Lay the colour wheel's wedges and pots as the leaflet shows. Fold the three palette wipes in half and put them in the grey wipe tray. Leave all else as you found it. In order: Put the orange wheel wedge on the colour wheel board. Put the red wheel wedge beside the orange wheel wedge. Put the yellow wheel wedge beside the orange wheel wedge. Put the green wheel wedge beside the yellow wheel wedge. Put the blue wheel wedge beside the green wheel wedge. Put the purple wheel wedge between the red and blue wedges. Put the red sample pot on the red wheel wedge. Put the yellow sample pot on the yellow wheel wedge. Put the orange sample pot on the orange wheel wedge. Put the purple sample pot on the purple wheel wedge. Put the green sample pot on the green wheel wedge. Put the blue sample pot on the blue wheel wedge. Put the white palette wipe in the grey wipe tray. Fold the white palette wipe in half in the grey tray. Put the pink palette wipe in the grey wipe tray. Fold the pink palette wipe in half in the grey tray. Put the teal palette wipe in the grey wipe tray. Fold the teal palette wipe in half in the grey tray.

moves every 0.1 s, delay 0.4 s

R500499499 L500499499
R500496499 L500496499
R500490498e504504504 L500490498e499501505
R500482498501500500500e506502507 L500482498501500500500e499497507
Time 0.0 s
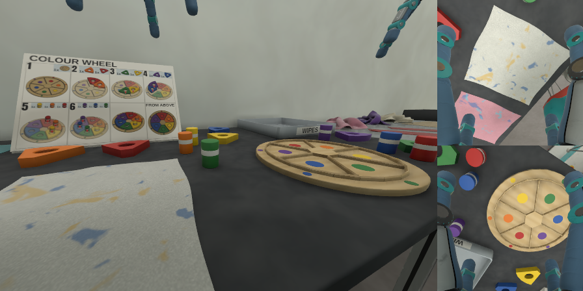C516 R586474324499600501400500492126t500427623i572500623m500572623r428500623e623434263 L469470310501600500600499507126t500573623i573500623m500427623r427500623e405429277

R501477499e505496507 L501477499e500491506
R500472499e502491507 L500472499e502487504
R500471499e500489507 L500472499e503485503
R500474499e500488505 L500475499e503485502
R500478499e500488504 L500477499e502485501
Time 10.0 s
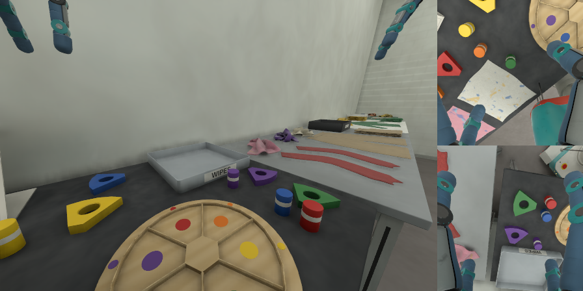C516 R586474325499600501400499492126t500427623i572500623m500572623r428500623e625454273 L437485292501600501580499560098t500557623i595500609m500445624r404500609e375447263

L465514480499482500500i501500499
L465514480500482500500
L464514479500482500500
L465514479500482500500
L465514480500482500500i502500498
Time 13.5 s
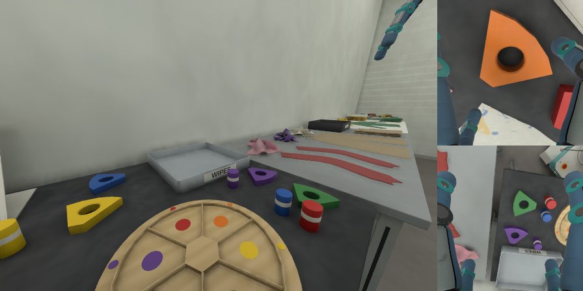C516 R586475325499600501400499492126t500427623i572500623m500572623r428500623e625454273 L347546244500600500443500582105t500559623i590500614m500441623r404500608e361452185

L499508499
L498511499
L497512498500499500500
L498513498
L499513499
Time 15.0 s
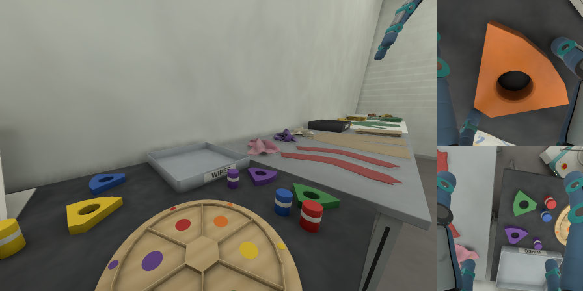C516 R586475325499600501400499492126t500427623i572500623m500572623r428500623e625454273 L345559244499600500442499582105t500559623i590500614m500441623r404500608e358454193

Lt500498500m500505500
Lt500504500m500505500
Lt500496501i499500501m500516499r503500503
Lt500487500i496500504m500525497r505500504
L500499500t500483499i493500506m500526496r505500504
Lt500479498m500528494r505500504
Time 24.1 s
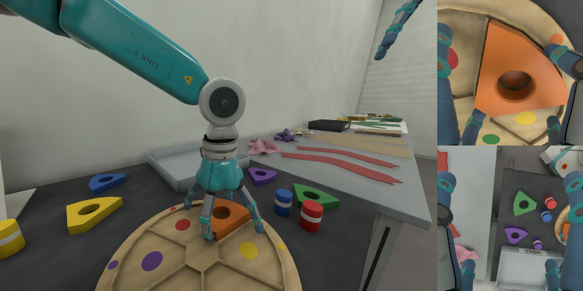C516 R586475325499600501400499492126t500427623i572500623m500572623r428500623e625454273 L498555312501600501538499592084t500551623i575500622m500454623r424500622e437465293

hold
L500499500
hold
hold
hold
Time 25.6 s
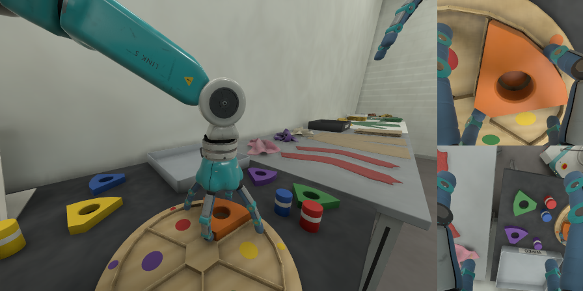C516 R586475325499600501400499492126t500427623i572500623m500572623r428500623e625454273 L498555312501600501538499592084t500551623i575500622m500454623r424500622e437465293

Lt500483498m500525495
Lt500493500m500511499
Lt500501500m500499500
Lt500502500m500498500
Lt500502500m500497500
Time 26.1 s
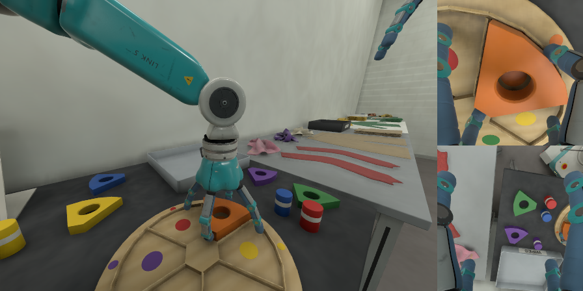C516 R586475325499600501400499492126t500427623i572500623m500572623r428500623e625454273 L498555312501600501538499592084t500551623i575500622m500454623r424500622e437464292

Lt500503500m500496500
Lt500506500i509500495m500489500r491500496
Li512500494m500488500r487500493
Lt500503500i514500491m500488500r488500493
Lt500499500i511500492m500492500r493500495
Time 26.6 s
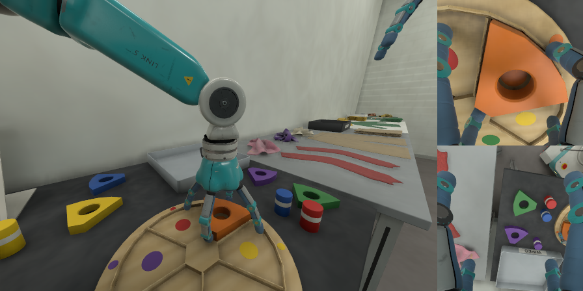C516 R586475325499600501400499492126t500427623i572500623m500572623r428500623e625454273 L498555312501600501538498592089t500554623i575500622m500452623r424500622e437464292

Lt500498500i508500493m500495500r495500496
Li508500493m500498500r495500496
Li508500493r491500492
Lm500501500
Li506500495m500503500r493500494
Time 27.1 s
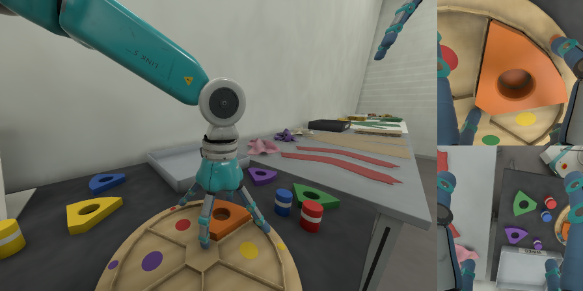C516 R586475325499600501400499492126t500427623i572500623m500572623r428500623e625454273 L498555312501600501538498592107t500559623i588500615m500439623r413500616e437464292

Li503500497r494500495
Li503500497m500504500r495500495
Lm500504500r497500497
Li503500497
Lm500503500
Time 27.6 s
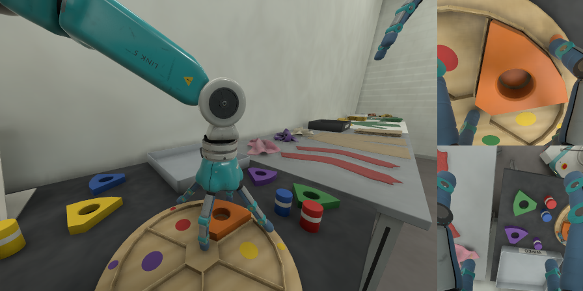C516 R586475325499600501400499492126t500427623i572500623m500572623r428500623e625454273 L498555312501600501538498592106t500557623i594500611m500438623r408500612e437464292

Lm500503500r498500498
Lr498500498
hold
Lr498500498
Lm500501501r498500498
hold
Lr498500498
Lm500500501r496500496
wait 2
L500497499
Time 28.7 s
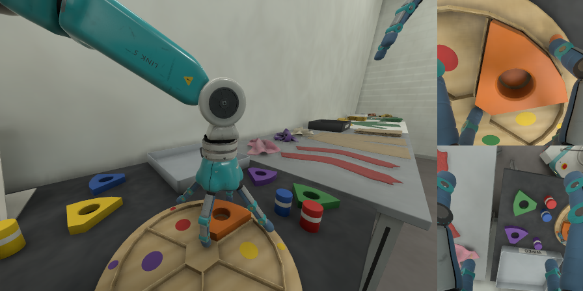C516 R586475325499600501400499492126t500427623i572500623m500572623r428500623e625454273 L498555312501600501538498592101t500557623i594500611m500443623r409500613e437464292

L500493499m500499500
L500488499m500499499
L500483499t500497500i502500498m500500499
L499478499t500489500m500509500
L498474499t500488500m500511500
L493472497500499500500m500512500
L486473495500498500500t500495500i503500497m500511500
L475479492500494500500t500497500m500512500
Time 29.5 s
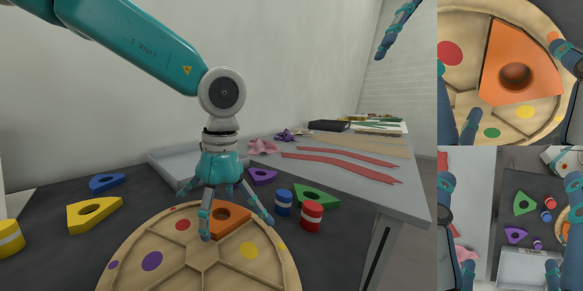C516 R586475325499600501400499492126t500427623i572500623m500572623r428500623e625454273 L497550312501600501538498592099t500556623i594500611m500443623r408500612e435460292

L464484489500488500500t500496500m500512500
L457490487499486500500t500494500m500512500
L456495486499487500500t500488500m500513500
L456498486500487500500t500488500m500506500
L455498486500487500500t500487500m500506500
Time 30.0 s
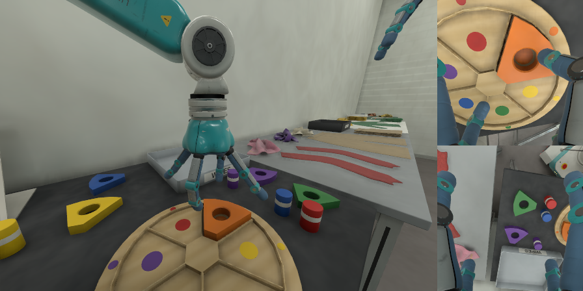C516 R586475325499600501400499492126t500427623i572500623m500572623r428500623e625454273 L491538310501600502535498594073t500544623i593500611m500458623r408500612e428452290

L456498487500487500500t500496499i503500497m500507498e465490484
L456498487499488501500t500498500m500503500e466490482
L457498486499488501500t500496499m500505499
L457497486500487500500t500489497i502500499m500511496r498500498
L456497487500487500500t500499500i504500496m500501500r496500496
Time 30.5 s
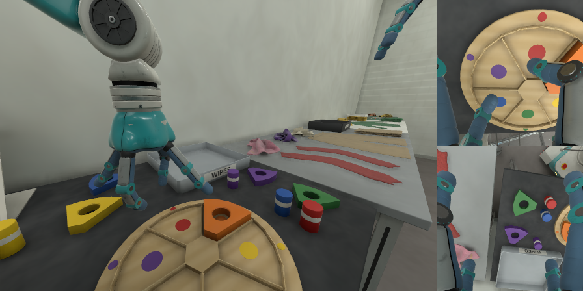C516 R586475325499600501400499492126t500427623i572500623m500572623r428500623e625454273 L465536302502600502508498600043t500529624i593500612m500473624r408500612e403444282

L456498486499488500500t500501501i503500497m500496501r497500497
L456498486499488500500i503500497m500493502
L456498486500487500500
L456498487500487501500e468501464
L457498487500487501500e472503463
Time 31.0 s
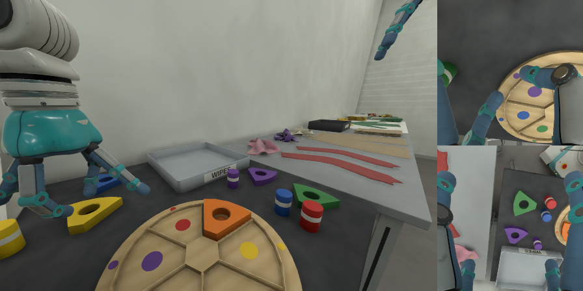C516 R586475325499600501400499492126t500427623i572500623m500572623r428500623e625454273 L442535295501600501484499599029t500523622i594500611m500481621r408500613e383442268

L457498487500488500500e472507460
L457498487499488500500e469515456
L457498487499488500500
L457498487500487500500
L457497487500488500500
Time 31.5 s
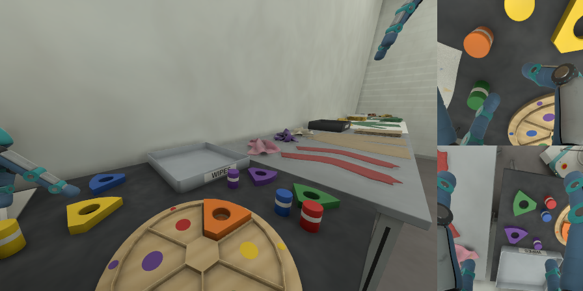C516 R586475325499600501400499492126t500427623i572500623m500572623r428500623e625454273 L420535289501600501463499593037t500526623i596500608m500475623r409500613e369443253

L456498487500488501500
L456499487500487501500
L457499487499487500500
L460504489499487500500
L464512490500488500500
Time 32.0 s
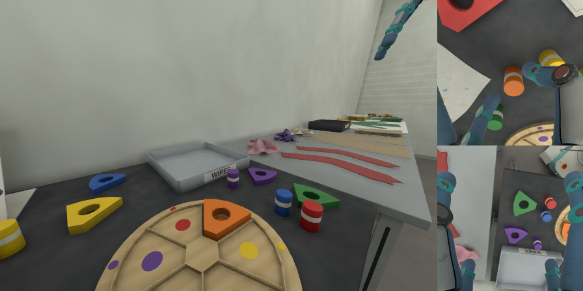C516 R586475325499600501400499492126t500427623i572500623m500572623r428500623e625454273 L396534282501600501443500582037t500526623i596500608m500475623r409500613e356451228

L473519492500492500500
L484522495
L493520498
L498517500
L500513500
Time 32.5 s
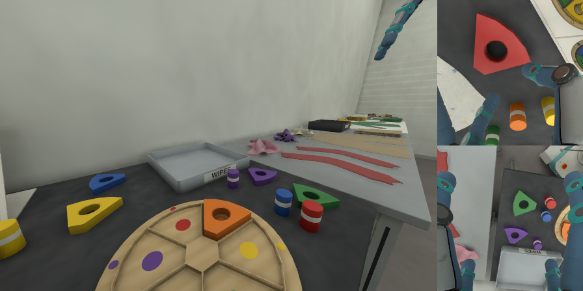C516 R586475325499600501400499492126t500427623i572500623m500572623r428500623e625454273 L374536275500600500425500566037t500526623i596500608m500475623r409500613e353457210

L500509500
L500504499
hold
L501499499
hold
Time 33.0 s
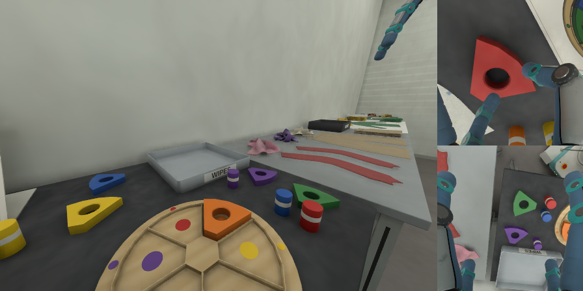C516 R586475325499600501400499492126t500427623i572500623m500572623r428500623e625454273 L369547274500600500423500564037t500526623i596500608m500475623r409500613e353458213

hold
L500503500501499501500
L501508501
L501511501501500501500
L500512501501500501500
L500513500
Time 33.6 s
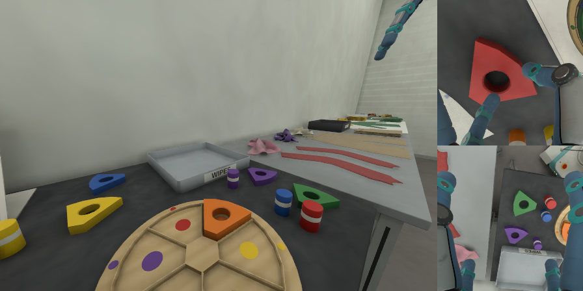C516 R586475325499600501400499492126t500427623i572500623m500572623r428500623e625454273 L369548274500600500423500564037t500526623i596500608m500475623r409500613e353458213

L500513499e499504508
L500510499e499505505
L500506499
L500502501
L500500500
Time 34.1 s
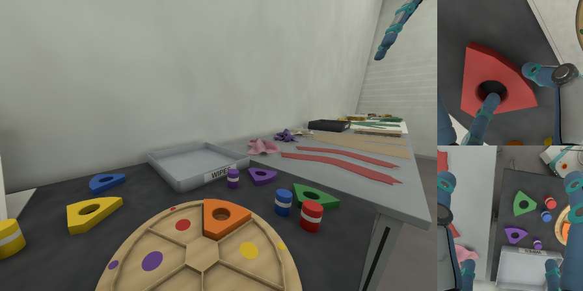C516 R586475325499600501400499492126t500427623i572500623m500572623r428500623e625454273 L370555275499600502423498564037t500526623i596500608m500475623r409500613e353458218

hold
hold
Lt500493500m500506500r495500496
hold
Lt500493497i498500502m500509497r497500497
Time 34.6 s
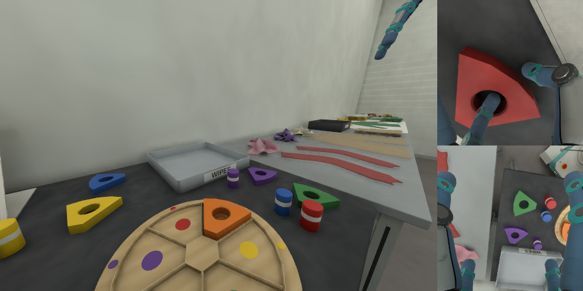C516 R586474325499600501400499492126t500427623i572500623m500572623r428500623e625454273 L370558275499600502423498564037t500526623i596500608m500475623r409500613e353459220

Lt500495500i501500500m500504500r497500497
Lt500496500m500504500
hold
Lt500503500m500504501
Lt500495497i499500500m500506497r498500498
Lt500488494i498500502m500515492r501500500
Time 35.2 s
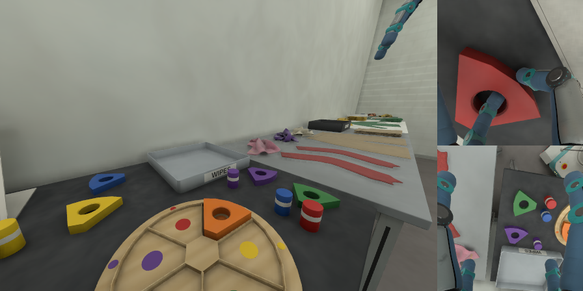C516 R586474325499600501400499492126t500427623i572500623m500572623r428500623e625454273 L370558275499600502423498564022t500518623i596500608m500482622r407500611e353459220

Lt500484492i495500504m500519488r503500503
Lt500486493i495500504r505500504
Lt500486493i494500504m500519489r504500503
Li495500504m500520489r504500503
Li494500504m500520488
Li494500504r503500502
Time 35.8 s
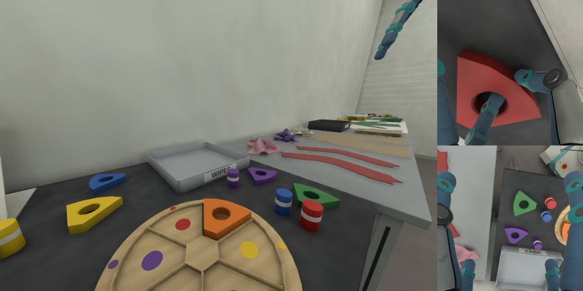C516 R586474325499600501400499492126t500427623i572500623m500572623r428500623e625454273 L370558275499600502423498564017t500515622i592500612m500485622r409500613e353459220

Lt500485492i497500502m500521487
Li498500501
L500498499m500522487r501500501
L500495499
L500490500i498500501
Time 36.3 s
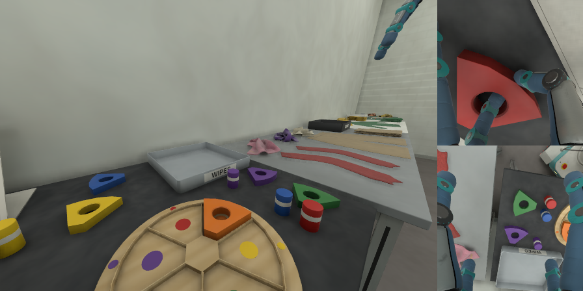C516 R586474325499600501400499492126t500427623i572500623m500572623r428500623e625454273 L370558275499600502423498564017t500515622i584500618m500485622r414500617e353459220

L500485500
L500481499i497500501
L501476499
L502473500i497500501r499500499
L503472501i496500502
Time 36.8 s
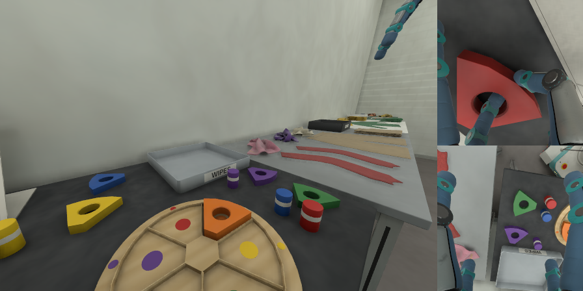C516 R586474325499600501400499492126t500427623i572500623m500572623r428500623e625454273 L370556275499600502423498564016t500515622i582500619m500485622r416500618e353459219

L509472503500501500500
L518474506500502500500
L527479510500502500500
L536487514499503500500
L541494515499503500500
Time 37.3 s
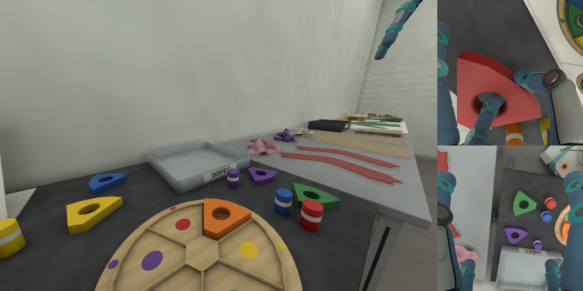C516 R586474325499600501400499492126t500427623i572500623m500572623r428500623e625454273 L371543275499600502423498564016t500515622i577500621m500485622r418500620e353457212

L542498516500503500500
L542499516500503499500
L543499516500503499500e512493544
L542498516500503500500
L542498516500503500500
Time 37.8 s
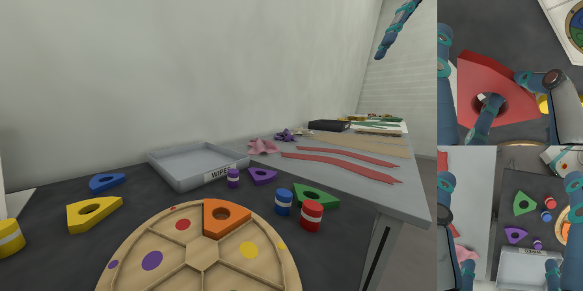C516 R586474325499600501400499492126t500427623i572500623m500572623r428500623e625454273 L388536282499600501426498567016t500515622i575500622m500485622r419500620e354455221

L541499516500503500500
L542499516500503500500
L542498516500503499500
L543498516500504499500e529498538
L542499515500504500500e531498536
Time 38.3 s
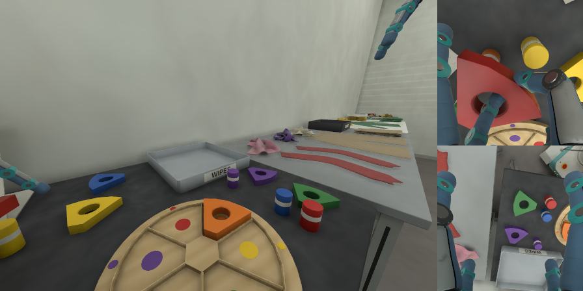C516 R586474325499600501400499492126t500427623i572500623m500572623r428500623e625454273 L411536291499600501430499572016t500515622i575500622m500485622r419500620e360452245

L542499516500503500500e533500534
L542498516500503500500e533502531
L542498516500503499500e535502528
L542498516500503499500
L542499516501503500500
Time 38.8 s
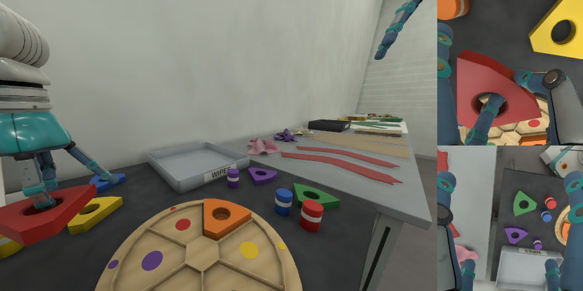C516 R586474325499600501400499492126t500427623i572500623m500572623r428500623e625454273 L437536302500600501435499576016t500515622i575500622m500485622r419500620e378452270

L543499516501504500500
L542501516500504499500
L539505515500503499500
L531511512500502500500
L521516508500502500500
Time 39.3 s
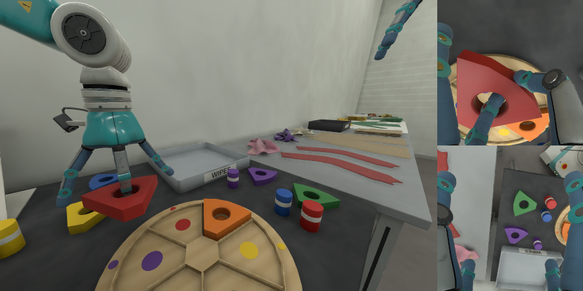C516 R586475325499600501400499492126t500427623i572500623m500572623r428500623e625454273 L458536310500600501439500580016t500515622i575500622m500485622r419500620e394453282

L512519504
L506518501
L502515500
L500512500
L500508499
